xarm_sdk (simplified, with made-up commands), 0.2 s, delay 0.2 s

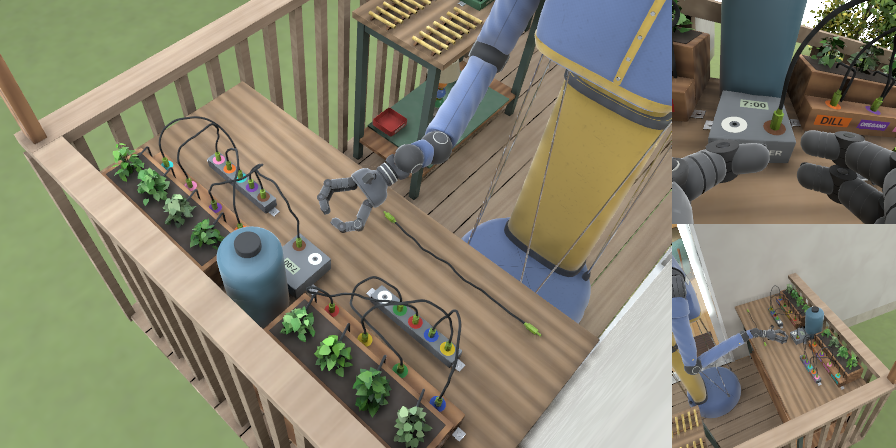R 732 -332 919, 91 -25 -34, -19 -96 19, 24, tips 0 -24 159, 15 23 160, -15 22 160. Base. Camera 1377 341 2195, -41 -41 -81, -70 71 0
arm.set_servo_cartesian([732.3, -331.7, 918.7, 151.6, -67.0, 15.3])
arm.set_gripper_position(134)
arm.move_thumb(0.0, -23.8, 158.6)
arm.move_index(15.2, 23.0, 160.0)
arm.move_middle(-15.2, 22.4, 160.1)
base.move(0.0, 0.0, 0.0)

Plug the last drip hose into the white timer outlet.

arm.set_servo_cartesian([678.0, -322.7, 929.2, 141.7, -43.5, 32.1])
arm.set_gripper_position(135)
arm.move_thumb(0.0, -24.6, 159.2)
arm.move_index(15.2, 22.9, 160.1)
arm.move_middle(-15.2, 23.1, 160.3)
